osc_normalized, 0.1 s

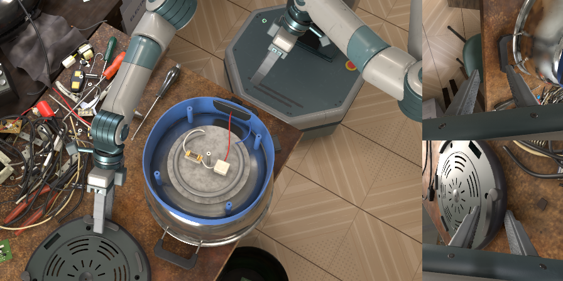R 995 -112 33, 65 23 -72, -68 -23 -69, 46. L 466 27 111, 45 -19 -87, 89 14 43, 50. Camera 1084 257 1270, -31 -19 -93, -53 85 0

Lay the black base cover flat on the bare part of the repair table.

[-0.017, -0.002, -0.002, 0.000, 0.000, 0.000, 0.29, 0.000, 0.002, 0.000, 0.000, 0.000, 0.000, 0.21]
